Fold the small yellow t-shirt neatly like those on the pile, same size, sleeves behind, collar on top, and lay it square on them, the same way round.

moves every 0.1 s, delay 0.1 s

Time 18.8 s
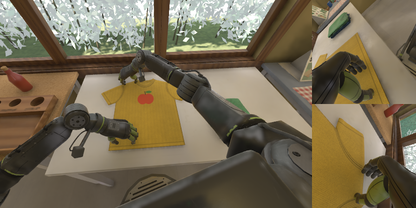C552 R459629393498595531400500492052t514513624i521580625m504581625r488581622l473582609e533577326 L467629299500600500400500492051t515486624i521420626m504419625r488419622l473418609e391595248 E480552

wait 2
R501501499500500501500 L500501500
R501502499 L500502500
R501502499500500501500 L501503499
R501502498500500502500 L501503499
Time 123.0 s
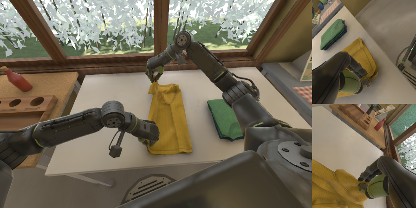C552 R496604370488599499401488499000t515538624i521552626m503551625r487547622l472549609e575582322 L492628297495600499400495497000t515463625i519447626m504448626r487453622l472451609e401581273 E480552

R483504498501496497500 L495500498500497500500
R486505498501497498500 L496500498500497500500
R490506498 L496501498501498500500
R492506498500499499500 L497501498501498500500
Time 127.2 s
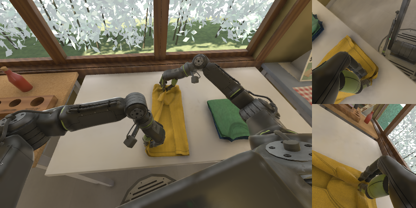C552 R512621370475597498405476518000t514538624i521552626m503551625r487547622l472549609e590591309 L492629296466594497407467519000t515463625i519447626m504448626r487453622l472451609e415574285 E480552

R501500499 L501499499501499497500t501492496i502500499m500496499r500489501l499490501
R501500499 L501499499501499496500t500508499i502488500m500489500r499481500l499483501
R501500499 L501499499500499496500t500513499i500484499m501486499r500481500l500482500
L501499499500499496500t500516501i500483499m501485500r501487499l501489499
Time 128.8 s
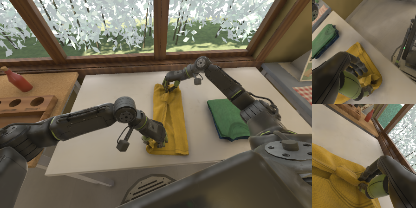C552 R516625372475597498405476518000t514538624i521552626m503551625r487547622l472549609e591591308 L497629297489599499401490513032t515477624i521430625m504430625r487430622l473428610e408581278 E480552

hold
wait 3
R496496499 L502500498501499498500
R493495499501499499500 L505500497501499497500
R492494498501498498500 L506499498500499497500
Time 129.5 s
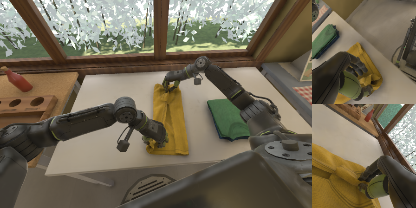C552 R516624372475597498405476518000t514538624i521552626m503551625r487547622l472549609e590591308 L498629297490600499401491513032t515477624i521430625m504430625r487430622l473428610e408581278 E480552

R492494498 L506499498500499497500
R493494499501499499500 L506500498501499497500
R493494498501498498500 L506500497501499497500
R492494498500498498500 L506499497500499497500
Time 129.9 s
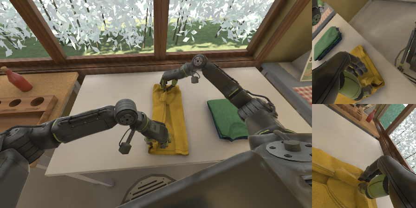C552 R513622372477597499404477515000t514538624i521552626m503551625r487547622l472549609e589591310 L501629296495600500401495511032t515477624i521430625m504430625r487430622l473428610e409583277 E480552

R492495499500498498500 L506499498500499497500
R494497499 L507500498500499498500
R494499498501499499500 L508500497500498498500
R494500498501499499500 L508499497501498497500
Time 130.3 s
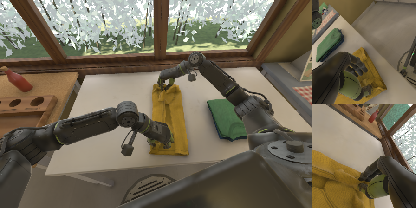C552 R510621371480598498403480513000t514538624i521552626m503551625r487547622l472549609e586590312 L504630296499600500400499510032t515477624i521430625m504430625r487430622l473428610e410585277 E480552

R494500498501499499500 L508499497501499497500
R495501499500499499500 L508499497500499498500
R494501499500499499500 L508499497500499498500
R494500499501499499500 L509499497500499498500
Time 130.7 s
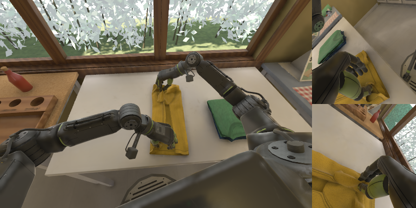C552 R507622371481598499402481511000t515538624i521552626m503551625r487547622l472549609e584590313 L508630295502600500400502507032t515477624i521430625m504430625r487430622l473428610e412587277 E480552

R495500498501499499500 L508499497500499498500
R497499498500499499500 L504499498
L501499498501500499500
hold
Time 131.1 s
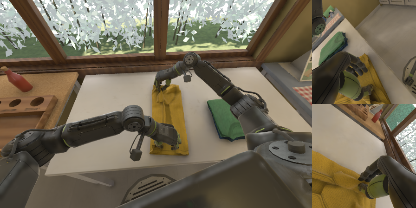C552 R506622371483598499402483509000t515538624i521552626m503551625r487547622l472549609e583590314 L511630294505600500400505506032t515477624i521430625m504430625r487430622l473428610e413588277 E480552

L499499499
hold
hold
R502501499500500499500 L498493503
R504502499500500497500 L496487506e498489506
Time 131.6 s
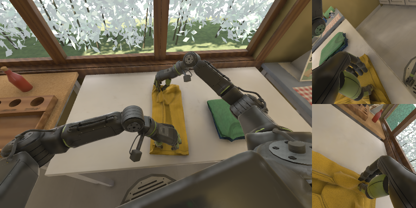C552 R506622371483598499402483509000t515538624i521552626m503551625r487547622l472549609e583590314 L511630294505600501400505506032t515477624i521430625m504430625r487430622l473428610e413588277 E480552

R504503500501500497500 L496485507
R504502500501500497500 L496486508
R504503499500500497500 L495492512
R504502499500500497500 L494499514
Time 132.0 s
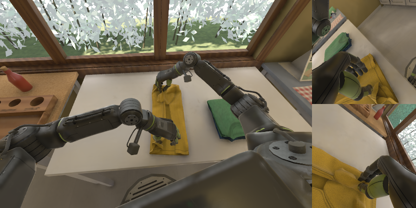C552 R508624371487599499401487509000t515538624i521552626m503551625r487547622l472549609e583590314 L510624298505600501400505506032t515477624i521430625m504430625r487430622l473428610e412584279 E480552

R502501499 L495501510
L498499503
hold
hold
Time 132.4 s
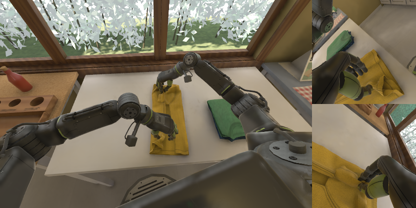C552 R509625371489599499401490509000t515538624i521552626m503551625r487547622l472549609e584590314 L508624302505600500400505506032t515477624i521430625m504430625r487430622l473428610e412583279 E480552

R502499498500500498500t503519492 L497500507
R503499498501500497500t502512496i499495498m501500499r499505501l499505501 L494502514
R503499499501500497500t501497499i500508500m501511500r499516501l498513501 L495506509
R503499499500500496500t500487500i500511499m501514500r499519500l500519501 L497509501
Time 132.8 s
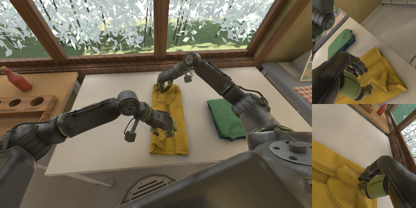C552 R510625371492600500401492509000t515538624i521553626m503553625r487550622l472552609e584589314 L507624306505600501400505506032t515477624i521430625m504430625r487430622l473428610e412583279 E480552

R504499498500500496500t500484501i500517500m501513500r500514500 L498510498
R504499498501500497500i500514500m500510500r501509499 L498509497
R504499498501500497500t500495500i500507500r501505500l501506499 L498506493
R504499498500500496500 L499502490
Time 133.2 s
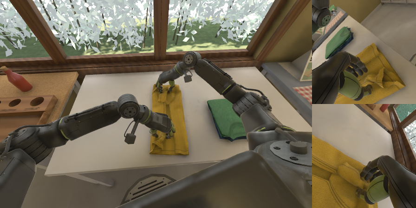C552 R512625371497600500400497509031t515523625i521570625m504568625r487568622l472569610e584588314 L506629305505600500400505506032t515477624i521430625m504430625r487430622l473428610e412585278 E480552

R506498498500500497500 L500499489
R508499498500500498500 L500499488
R509499497500500498500 L499499488
R508499497500500498500 L499499488
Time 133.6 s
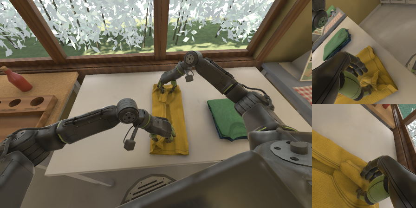C552 R515625370502600500400502509031t515523624i521570625m504570625r487570622l472573609e586587314 L506629301505600501400505506032t515477624i521430625m504430625r487430622l473428610e411586277 E480552

R508498497500500498500 L499499489
R508498497501500498500 L500499489
R508499497501500498500 L500499488
R509499497500500498500 L499499488
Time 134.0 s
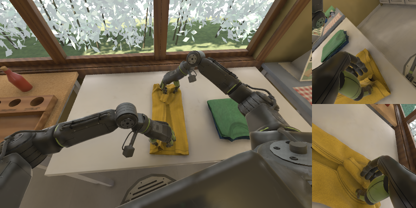C552 R519625369505600501401504509031t515523624i521570625m504570625r487570622l472573609e588586313 L506629296505600501400505506032t515477624i521430625m504430625r487430622l473428610e409587275 E480552

R509498497 L499499489
R508498498500500499500 L500499489
R508498498 L500500488
R509497498500500499500 L499499489
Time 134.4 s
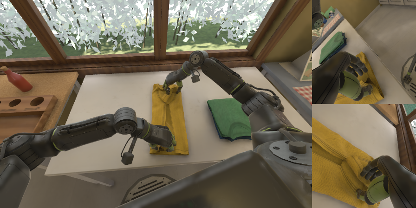C552 R523625369506600501401506509031t515523624i521570625m504570625r487570622l472573609e591585312 L506629292505600501400505506032t515477624i521430625m504430625r487430622l473428610e408588274 E480552

R509496499 L497493494
R508495499 L495488498
R508489500500502501500e508492498 L493486501
R508481501500503501500 L493486501
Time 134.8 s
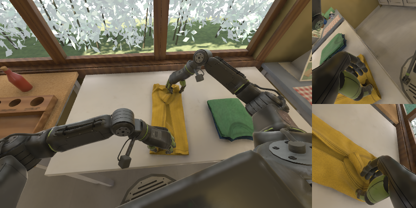C552 R527624369507600501401507509031t515523624i521570625m504570625r487570622l472573609e593584311 L505626290505600501400505506032t515477624i521430625m504430625r487430622l473428610e407587274 E480552

R508477501500503501500 L494486501
R508477501500504502500 L494486501
R508477501501504502500 L494486500
R507478501501503501500 L495487500
